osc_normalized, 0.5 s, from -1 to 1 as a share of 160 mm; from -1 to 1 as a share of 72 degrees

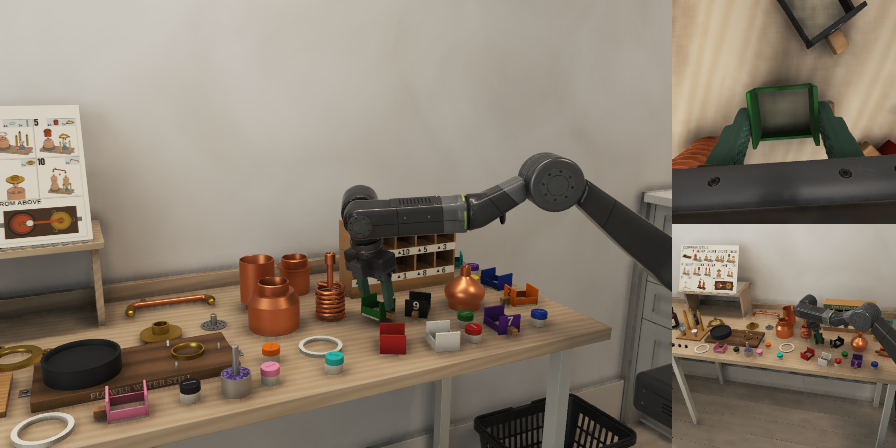R 480 563 48, 9 -24 -97, -94 -33 0, 57. Base. Camera -592 1153 506, 89 -40 -23, -42 -91 0

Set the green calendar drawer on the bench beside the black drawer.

[0.000, -0.004, -0.076, 0.000, 0.000, 0.000, -0.28, 0.000, 0.000, 0.000]
